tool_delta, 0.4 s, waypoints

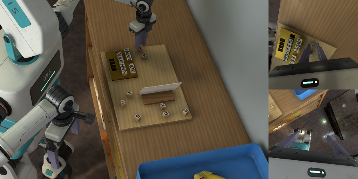R -142 1197 705, 0 100 0, -37 0 -93, 128. L 125 1449 1426, 0 100 0, 70 0 72, 29. Base. Camera 1507, 5 78 62, 100 -7 0

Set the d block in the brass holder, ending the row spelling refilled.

R500500500 L500500513500500500500 B500500500
